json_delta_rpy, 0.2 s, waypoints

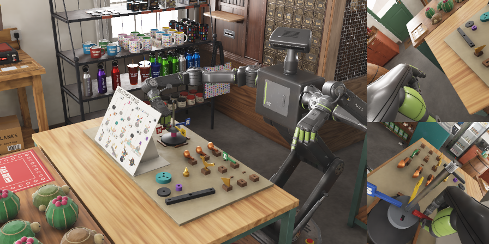R 537 -295 101, -5 6 -100, 3 100 6, 0, tips 15 36 124, 16 54 126, 6 45 63, -10 43 56, -22 41 51. L 372 415 273, 0 0 -100, -100 0 0, 72, tips 15 12 123, 15 -106 124, 6 -43 74, -10 -40 66, -22 -39 60. Base. Camera 1507 1309 1008, -50 -75 -42, -83 56 0

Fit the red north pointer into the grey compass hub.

{"right": {"position": {"x": -0.3, "y": -1.4, "z": -1.4}, "rotation": {"roll": 0.0, "pitch": 0.1, "yaw": -0.9}, "thumb": {"thumb_x": 0.5, "thumb_y": 1.0, "thumb_z": -0.5}, "index": {"index_x": 0.5, "index_y": -1.0, "index_z": -0.5}, "middle": {"middle_x": 0.0, "middle_y": 0.0, "middle_z": -0.2}, "ring": {"ring_x": -0.2, "ring_y": -0.6, "ring_z": -0.5}, "little": {"little_x": 0.4, "little_y": 0.0, "little_z": 0.0}}, "left": {"position": {"x": 0.1, "y": 0.0, "z": -0.1}, "rotation": {"roll": -0.1, "pitch": 0.0, "yaw": 0.0}, "thumb": {"thumb_x": -0.1, "thumb_y": -0.3, "thumb_z": 0.1}, "index": {"index_x": 0.1, "index_y": -0.1, "index_z": 0.3}, "middle": {"middle_x": -0.2, "middle_y": 0.2, "middle_z": 0.6}, "ring": {"ring_x": 0.0, "ring_y": -0.1, "ring_z": -0.2}, "little": {"little_x": 0.2, "little_y": 0.0, "little_z": -0.1}}, "base": {"forward": 0.0, "left": -0.1, "turn_left": 0.0}}
